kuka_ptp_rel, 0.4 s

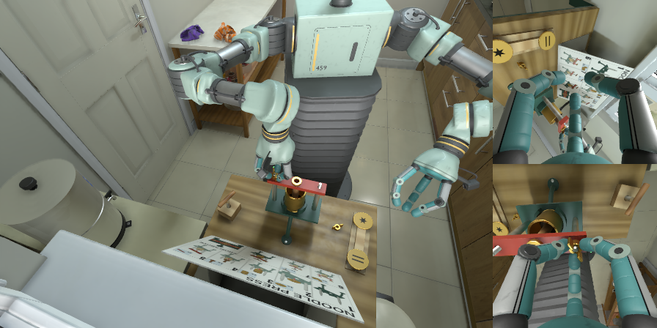R joints 97 40 -87 99 -124 119 -22, 505 -202 237, -1 0 -100, -74 -67 0, 14, tips 0 -15 146, 14 8 146, -12 7 146. L joints 70 47 -68 114 -139 66 67, 588 118 220, 59 -50 -64, 81 41 42, 31, tips 0 24 147, 21 -12 147, -21 -11 146. Torso joints 316. Base. Camera 904 -208 774, -62 -11 -77, -7 99 -8

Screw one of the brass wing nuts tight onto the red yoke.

R: PTP_REL {A1 -3.83, A2 -0.12, A3 5.84, A4 0.18, A5 -6.08, A6 5.87, A7 40.52}
R: GRIP(0.0)
R: SET_thumb({thumb_x 0.0, thumb_y 1.6, thumb_z -0.9})
R: SET_middle({middle_x 1.3, middle_y -0.3, middle_z -0.8})
L: PTP_REL {A1 0.00, A2 -0.02, A3 -0.01, A4 0.03, A5 -0.06, A6 0.03, A7 0.04}
L: GRIP(31.5)
